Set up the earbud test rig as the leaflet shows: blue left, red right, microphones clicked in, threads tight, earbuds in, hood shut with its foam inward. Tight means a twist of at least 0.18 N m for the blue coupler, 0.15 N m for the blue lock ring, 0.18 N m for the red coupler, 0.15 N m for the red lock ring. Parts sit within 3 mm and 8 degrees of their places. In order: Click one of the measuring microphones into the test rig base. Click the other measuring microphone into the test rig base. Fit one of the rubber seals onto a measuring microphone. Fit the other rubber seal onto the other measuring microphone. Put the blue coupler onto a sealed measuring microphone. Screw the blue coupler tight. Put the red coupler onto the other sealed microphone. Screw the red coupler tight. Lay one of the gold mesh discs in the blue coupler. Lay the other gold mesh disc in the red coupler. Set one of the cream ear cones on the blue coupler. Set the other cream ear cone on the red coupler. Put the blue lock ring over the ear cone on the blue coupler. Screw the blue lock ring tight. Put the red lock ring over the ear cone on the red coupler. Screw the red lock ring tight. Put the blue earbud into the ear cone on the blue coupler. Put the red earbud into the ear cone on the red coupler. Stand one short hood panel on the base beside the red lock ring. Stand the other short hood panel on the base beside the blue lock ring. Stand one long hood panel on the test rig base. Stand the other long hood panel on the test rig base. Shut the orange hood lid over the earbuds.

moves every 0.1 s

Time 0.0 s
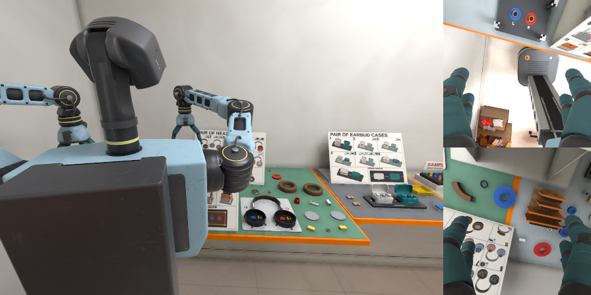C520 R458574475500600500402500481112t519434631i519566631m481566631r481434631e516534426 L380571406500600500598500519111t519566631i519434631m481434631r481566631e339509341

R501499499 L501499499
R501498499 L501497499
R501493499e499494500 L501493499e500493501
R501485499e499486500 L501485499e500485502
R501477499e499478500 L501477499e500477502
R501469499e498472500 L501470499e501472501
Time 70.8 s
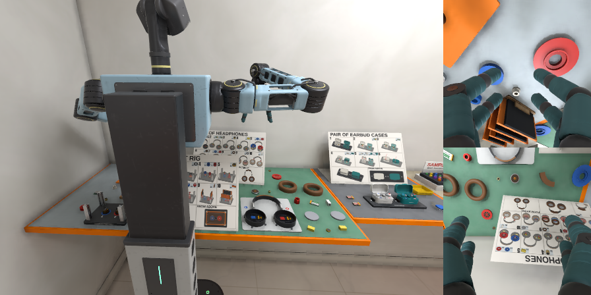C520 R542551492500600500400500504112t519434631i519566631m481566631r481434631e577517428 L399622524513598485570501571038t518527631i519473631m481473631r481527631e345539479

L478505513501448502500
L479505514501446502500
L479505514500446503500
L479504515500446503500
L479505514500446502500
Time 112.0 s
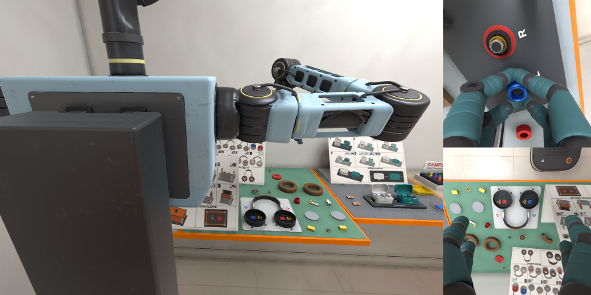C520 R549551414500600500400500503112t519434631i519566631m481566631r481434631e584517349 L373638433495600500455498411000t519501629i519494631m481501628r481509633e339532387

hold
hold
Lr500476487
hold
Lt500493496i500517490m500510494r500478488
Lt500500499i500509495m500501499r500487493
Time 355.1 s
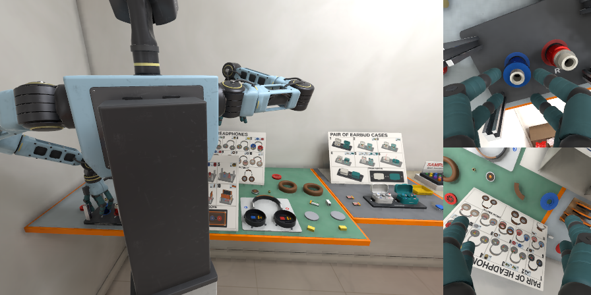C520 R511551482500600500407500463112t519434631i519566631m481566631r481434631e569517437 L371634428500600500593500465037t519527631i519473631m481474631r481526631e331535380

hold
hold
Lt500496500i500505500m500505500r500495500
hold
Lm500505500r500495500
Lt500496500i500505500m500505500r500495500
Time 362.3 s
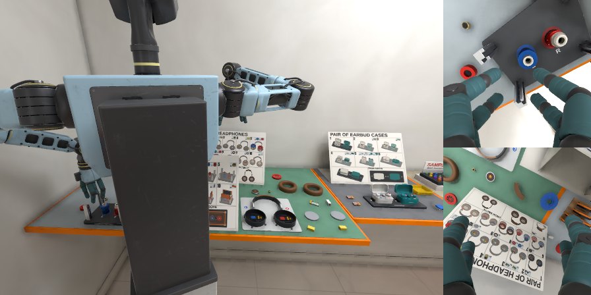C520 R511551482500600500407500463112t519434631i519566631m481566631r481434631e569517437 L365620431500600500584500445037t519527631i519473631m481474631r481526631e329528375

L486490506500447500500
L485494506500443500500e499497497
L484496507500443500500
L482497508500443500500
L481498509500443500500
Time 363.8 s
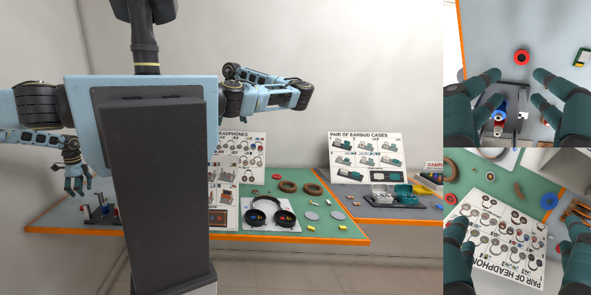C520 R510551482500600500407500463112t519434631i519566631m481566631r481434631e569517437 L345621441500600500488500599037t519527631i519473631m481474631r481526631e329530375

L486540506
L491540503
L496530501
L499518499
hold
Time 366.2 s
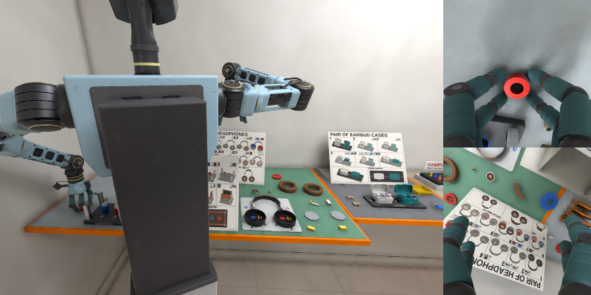C520 R510551482500600500407500463112t519434631i519566631m481566631r481434631e569517437 L341642443500600500481500598025t519521631i519479631m481479631r481521631e333540383

hold
Li500505500
Lt500495500i500505500m500505500r500495500
Lt500495500i500505500m500505500r500495500
Li500505500m500505500r500495500
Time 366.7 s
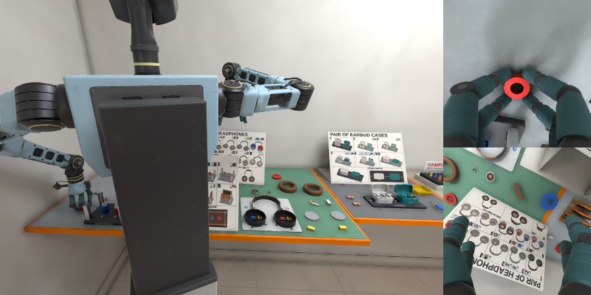C520 R510551482500600500407500463112t519434631i519566631m481566631r481434631e569517437 L341642443500600500481500598011t519513631i519486631m481486631r481514631e333540383

Li500505500m500505500r500495500
Lt500498499i500504499m500504499r500497499
Lt500493497i500510495m500510495r500490495
Lt500488495i500517492m500517492r500483492
Lt499488495i500518491m500518491r500482491
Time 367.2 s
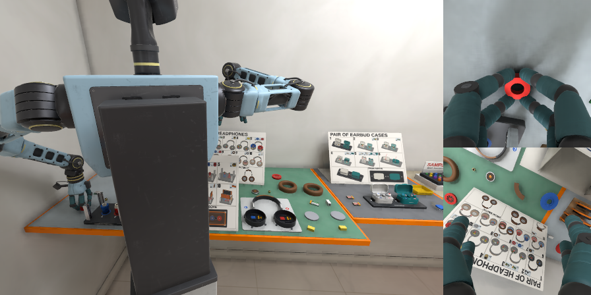C520 R510551482500600500407500463112t519434631i519566631m481566631r481434631e569517437 L341642443500600500481500598002t519509630i519490630m481491630r481510630e333540383

hold
hold
L500497499
L500494499
L500487499
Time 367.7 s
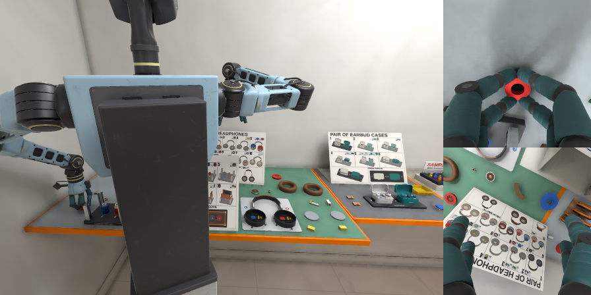C520 R510551482500600500407500463112t519434631i519566631m481566631r481434631e569517437 L341642443500600500481500598000t520508629i519491630m481493629r481510630e333539383

L500478499
L501460499e492481490
L504444498500499499500e490475484
L515441496500491499500e491476483
L527448492500481499500e493480484
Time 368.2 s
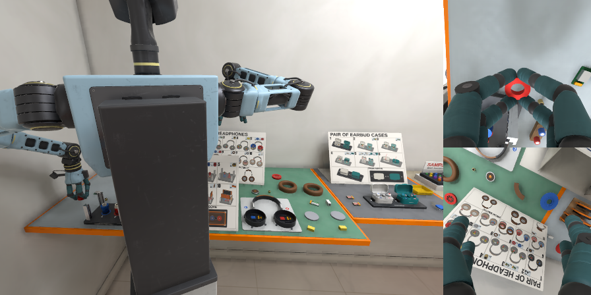C520 R510551482500600500407500463112t519434631i519566631m481566631r481434631e569517437 L343626443500600501479499598000t520508629i519491630m481493629r481510630e330532377

L541465489499466500500
L551479487499454500500
L560490485499446500500
L565496483499443499500
L568498482499442499500
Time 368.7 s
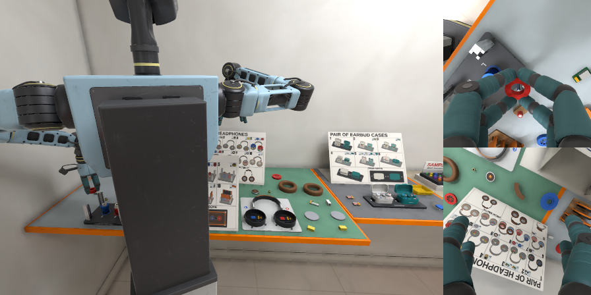C520 R510551482500600500407500463112t519434631i519566631m481566631r481434631e569517437 L362617438499600501429499570000t520508629i519491630m481493629r481509630e329531376

L567500482499442499500
L560504484500447499500
L550510487500455499500e510518521
L534518490500470499500
L520523493
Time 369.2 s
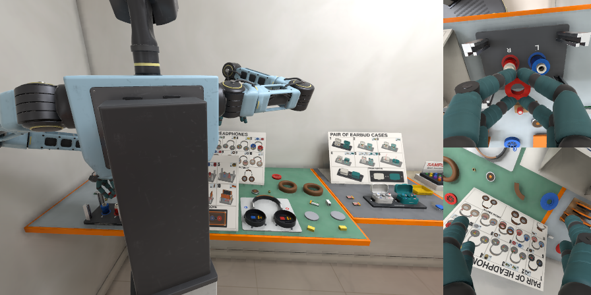C520 R511551482500600500407500463112t519434631i519566631m481566631r481434631e569517437 L384620433499600500401499510000t520508629i519491630m481493629r481509630e332538384

L508519496
hold
hold
L500501499
hold
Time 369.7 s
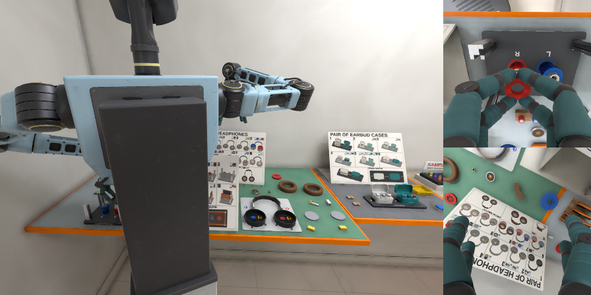C520 R511551482500600500407500463112t519434631i519566631m481566631r481434631e569517437 L387625432500600500400500505000t520508629i519491630m481493629r481509630e334540385

hold
L501505499500499500500
L501509499500499501500
L501510499
L500509500
L500510500
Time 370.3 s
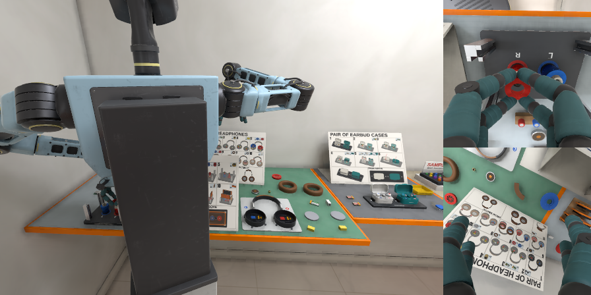C520 R511551482500600500407500463112t519434631i519566631m481566631r481434631e569517437 L387628432499600499400499504000t520508629i519491630m481493629r481509630e335542386

L500512499
L500514499
L499514499
L499510499
hold
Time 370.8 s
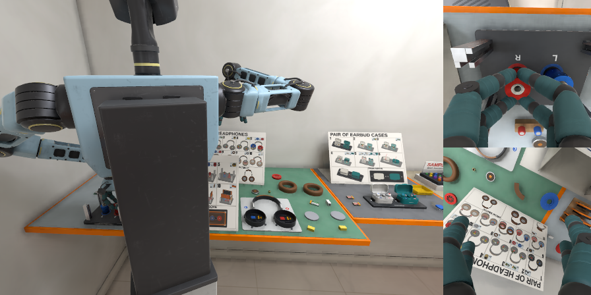C520 R511551482500600500407500463112t519434631i519566631m481566631r481434631e569517437 L387633432499600499400499504000t520508629i519491630m481493629r481509630e336544387

hold
hold
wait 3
L500501499500500497500
L499501499500504494500t499493497i500513494m500512494r500486494
L499501499501523494500
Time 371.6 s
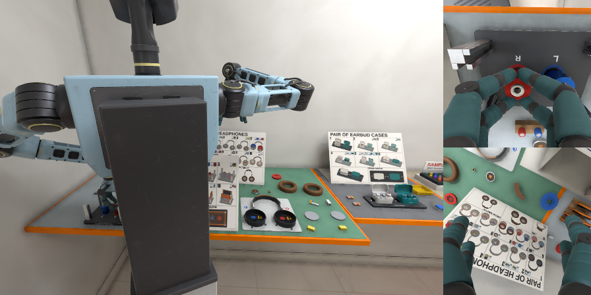C520 R511551482500600500407500463112t519434631i519566631m481566631r481434631e569517437 L387633432501600500400501505000t520508629i519491630m481493629r481509630e335544386

L499501499502545496500t499494497r500487494e497491502
L499501499503563498500m500511495
L500501499503572499500i500512494
L500501500504576500500i500513494m500512494r500486494e500489511
L500501500504577500500t499493497i500514493m500513493r500485493
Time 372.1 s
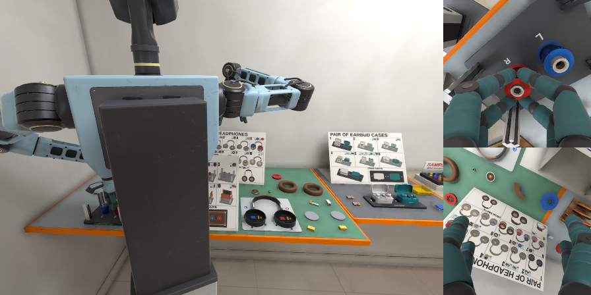C520 R511551482500600500407500463112t519434631i519566631m481566631r481434631e569517437 L387633432505600500431504572000t520507629i519491630m481492629r481509630e335540388

L500501500504577500500
L500501500504577500500i500515493e501488512
L500500500504577499500m500514493
L500500500504576499500
L500500500504576499500e502488512
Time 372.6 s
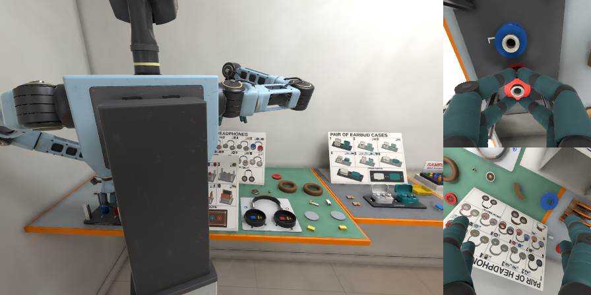C520 R510551482500600500407500463112t519434631i519566631m481566631r481434631e569517437 L387633432505600500527499596000t520507629i519491629m481492629r481509630e335536392

L500500500504576499500
L500500500504577500500e502492509
L500500500504577500500
L501500500504577500500e501497504
L501500500504577499500
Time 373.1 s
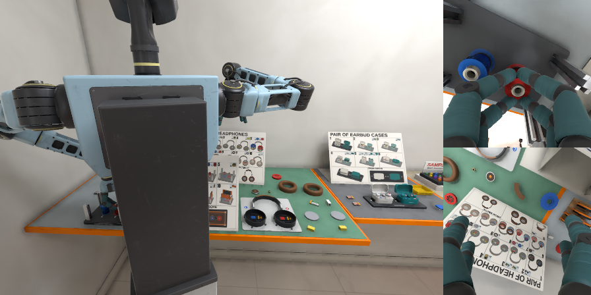C520 R511551482500600500407500463112t519434631i519566631m481566631r481434631e569517437 L386633432504600500597496526000t520507629i519491629m481493629r481509630e335532395

L501500500504577499500e500500500
L501500500504577499500e500500500
L501500500504577499500e500502499
L501500500504576500500e501501501
L501500499504576500500e500501500
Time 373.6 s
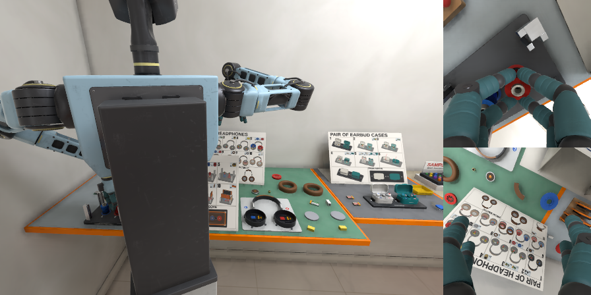C520 R510551482500600500407500463112t519434631i519566631m481566631r481434631e569517437 L386633432505600500571496430000t520507629i519491630m481493629r481509630e335532395

L501500499504576500500i500514493m500512494e500499501
L501500499504577499500e500500500
L501500499504577499500e500500500
L501500499504577499500
L501500499504573499500
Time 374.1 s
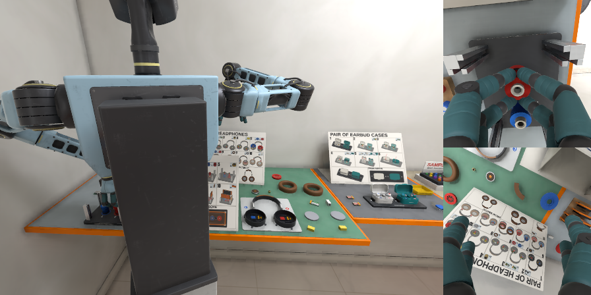C520 R511551482500600500407500463112t519434631i519566631m481566631r481434631e569517437 L386633432505600500476501403000t520507629i519491630m481493629r481509630e335532395

L500500499503553500500
L500500499501531500500
hold
hold
hold
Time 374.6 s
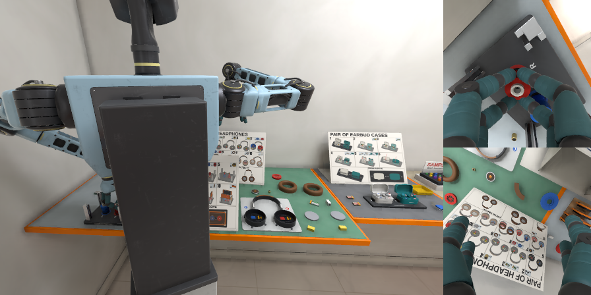C520 R511551482500600500407500463112t519434631i519566631m481566631r481434631e569517437 L387633432504600500434503425000t520507629i519491630m481493629r481509630e336530397

hold
L500501499500499499500t499495497i500512494m500510495r500488494
L500503499t499501500i500504498m500502499r500496498
L500503499500498499500t499508502i500494501m500492502r500506501
L500502499500494500500t499510502i500491501m500489502r500509502
L500502499499476500500t499511502i500490502m500488502r500509502
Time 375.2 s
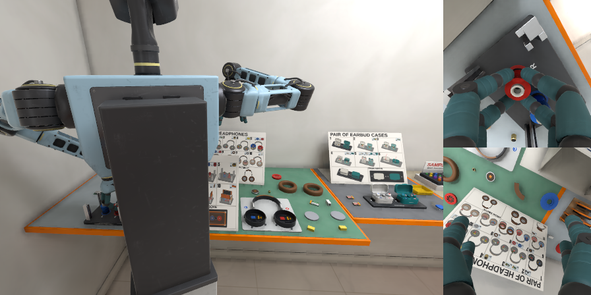C520 R511551482500600500407500463112t519434631i519566631m481566631r481434631e569517437 L387634432505600500436503423010t520514631i519487630m481488630r481513630e336530397

L500501499498454500500t499507501i500491501m500490501r500508501
L500500499497437500500t499502500i500497500m500496500r500503500
L499500498497429500500i500499500m500499500
L499501500496426500500m500502500r500499500
L499500500496425500500t500499500e499511490
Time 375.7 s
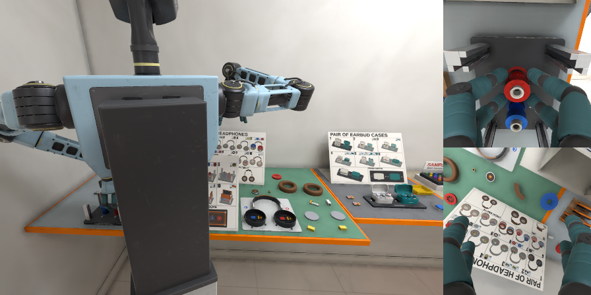C520 R511551482500600500407500463112t519434631i519566631m481566631r481434631e569517437 L387634432505600500507499400022t518519631i519481631m481480631r481520631e335535393

L500499499496425500500
L500499498497425500500
L500500498497425500500
L500500498496425500500
L500500499496425500500
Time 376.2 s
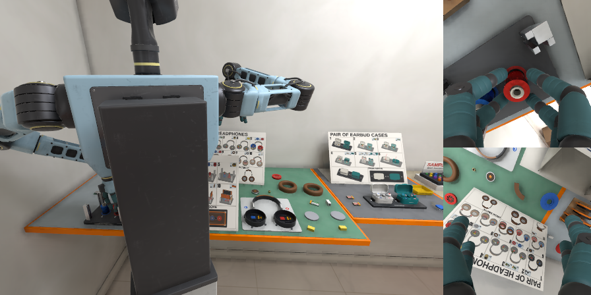C520 R511551482500600500407500463112t519434631i519566631m481566631r481434631e569517437 L387634432505600500589495454021t518519631i519481631m481482631r481519631e335540389

L500500499496425500500e501510492
L500500499497425501500
L500500499497425501500
L500500499497425501500
L499500501496425500500
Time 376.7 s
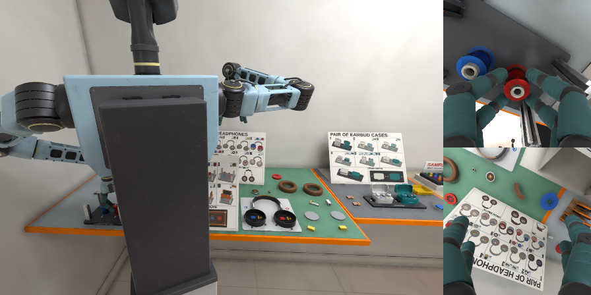C520 R511551482500600500407500463112t519434631i519566631m481566631r481434631e569517437 L387634432505600500586496552021t518518631i519481631m481482631r481518631e335544385

L500500500496425500500e502509493
L500500499496425500500
L500499499496425501500
L499500500496425501500
L500500500496425500500
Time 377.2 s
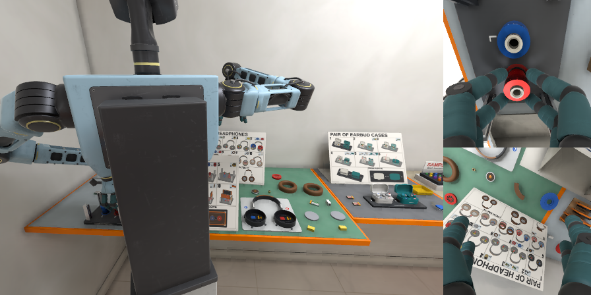C520 R511551482500600500407500463112t519434631i519566631m481566631r481434631e569517437 L387634432505600500501500600021t518518631i519481631m481482631r481518631e336548382

L500500499496425500500e502509493
L500500498496425500500
L500500498496425500500
L500500499496425500500
L500500499496425501500
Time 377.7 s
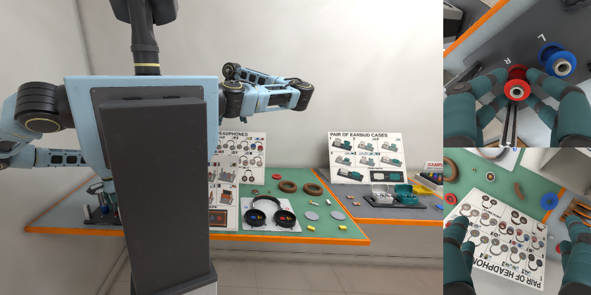C520 R511551482500600500407500463112t519434631i519566631m481566631r481434631e569518437 L387634432506600500415505553021t518518631i519481631m481482631r481519631e337552378

L500500499496425501500e504509493
L500500499497429501500
L500500499498448500500
L500500499499470500500
hold
